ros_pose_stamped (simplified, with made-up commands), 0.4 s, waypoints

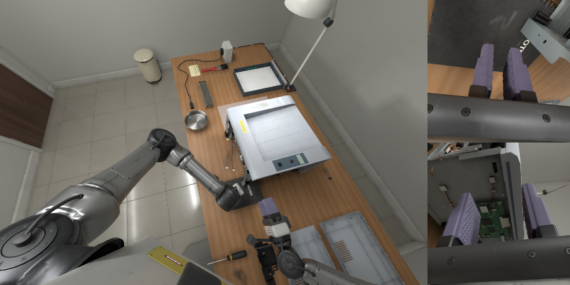R 303 -150 246, 78 61 -11, 8 8 99, 50. L 313 -45 89, 30 -18 -94, 80 -49 35, 15. Base. Head 24 66. Camera 214 24 826, 37 17 -91, 41 -91 0
right_pose: {position: {x: 0.3032, y: -0.1502, z: 0.2460}, orientation: {x: 0.323, y: 0.671, z: 0.598, w: 0.296}}
right_gripper: {position: 0.0497}
left_pose: {position: {x: 0.3134, y: -0.0451, z: 0.0890}, orientation: {x: 0.858, y: 0.482, z: 0.086, w: 0.154}}
left_gripper: {position: 0.0152}
base: {forward: 0.0000, left: 0.0000, turn_left: 0.000}
head: {pan: 0.419, tilt: 1.152}

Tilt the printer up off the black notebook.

right_pose: {position: {x: 0.3204, y: -0.1512, z: 0.2642}, orientation: {x: 0.306, y: 0.637, z: 0.639, w: 0.304}}
left_pose: {position: {x: 0.3144, y: -0.0442, z: 0.0886}, orientation: {x: 0.858, y: 0.482, z: 0.086, w: 0.154}}
base: {forward: -0.0003, left: 0.0003, turn_left: 0.000}
head: {pan: 0.418, tilt: 1.151}
